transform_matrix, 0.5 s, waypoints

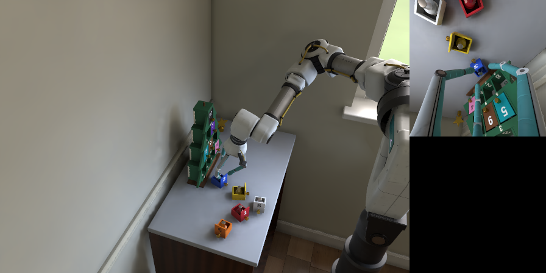R 525 -216 874, 24 -9 -97, 96 14 23, 48, tips 0 -15 200, 32 19 200, -33 19 200. Base. Camera 210 758 1912, 29 -71 -64, -93 -37 -1
matrix: -0.115 0.964 0.239 0.525 0.986 0.140 -0.089 -0.216 -0.120 0.225 -0.967 0.874; gripper: 0.048; thumb: 0.000 -0.015 0.200; index: 0.032 0.019 0.200; middle: -0.033 0.019 0.200
base: 0.000 0.000 0.000

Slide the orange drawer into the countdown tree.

matrix: -0.317 0.948 -0.003 0.477 0.914 0.305 -0.269 -0.011 -0.254 -0.088 -0.963 0.879; thumb: 0.000 -0.016 0.200; middle: -0.033 0.019 0.199
